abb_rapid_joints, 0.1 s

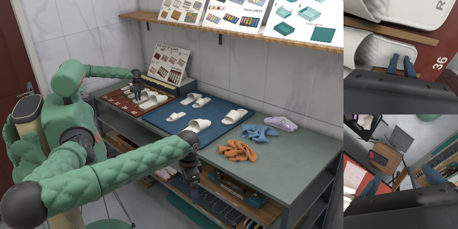R joints 21 114 -16 125 113 -83 26, 491 -553 275, 0 0 -100, 0 100 0, 110. L joints 73 106 -85 109 -88 80 -59, 442 784 37, -5 -2 -100, -87 -49 5, 18. Torso joints 589. Base. Camera 296 -1325 1043, 17 86 -49, 97 -23 -8
T_ROB_R: MoveAbsJ [21.5,114.2,-15.8,125.1,112.7,-83.0,25.9], vmax, fine, tool0;
T_ROB_R: g_MoveTo 110.0;
T_ROB_L: MoveAbsJ [72.6,106.2,-85.2,108.6,-87.8,79.5,-58.5], vmax, fine, tool0;
T_ROB_L: g_MoveTo 17.9;
Set_torso [589.5];
Set_base [0.0,0.0,0.0];

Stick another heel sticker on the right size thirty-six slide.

T_ROB_R: MoveAbsJ [21.6,114.3,-15.9,125.2,112.8,-83.0,25.9], vmax, fine, tool0;
T_ROB_L: MoveAbsJ [72.6,107.2,-84.7,109.7,-88.2,79.0,-58.2], vmax, fine, tool0;
T_ROB_L: g_MoveTo 17.6;
